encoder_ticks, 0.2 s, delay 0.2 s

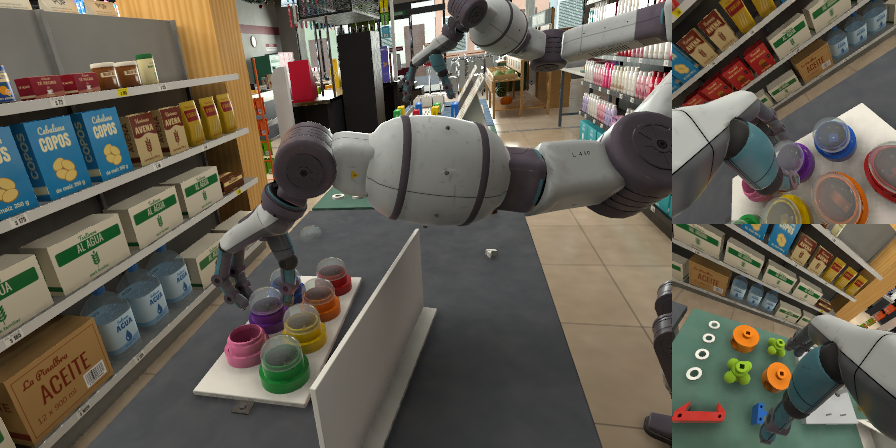R joints 104 22 -67 102 47 -98 67, 763 59 272, 0 0 -100, 100 0 0, 119, tips 21 -14 152, 30 130 154, 6 130 155. L joints 52 59 10 55 53 -67 -16, 666 914 63, 0 0 -100, -94 -34 0, 51, tips 22 -21 154, 30 -93 155, 6 -92 154. Torso joints 466. Base. Camera 179 1320 402, 58 -73 -35, -80 -58 -12
3227,2297,1283,3203,2584,932,2814,119,21,-14,152,30,130,154,6,130,155,2638,2715,2161,2673,2652,1290,1863,51,22,-21,154,30,-93,155,6,-92,154,466,0,0,2048

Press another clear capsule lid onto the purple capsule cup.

3227,2297,1282,3203,2584,931,2814,119,21,-14,152,30,130,154,6,130,155,2638,2713,2161,2670,2651,1294,1861,49,22,-22,153,30,-91,155,6,-92,154,466,0,0,2048
